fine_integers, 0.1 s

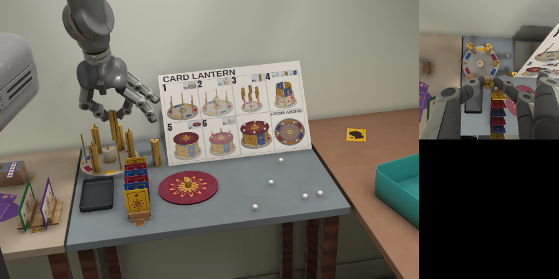R 622 -36 174, 36 6 -93, 21 -98 2, 14, tips 0 -20 175, 30 108 170, 0 17 177, -30 95 175. Camera -506 -407 688, 88 11 -46, 9 -99 -6
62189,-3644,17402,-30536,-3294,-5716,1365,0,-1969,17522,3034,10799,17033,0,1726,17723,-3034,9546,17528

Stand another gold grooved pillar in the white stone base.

62195,-3645,16391,-30536,-3304,-5725,0,0,-799,17063,3034,10819,17026,0,-73,16980,-3034,9507,17545
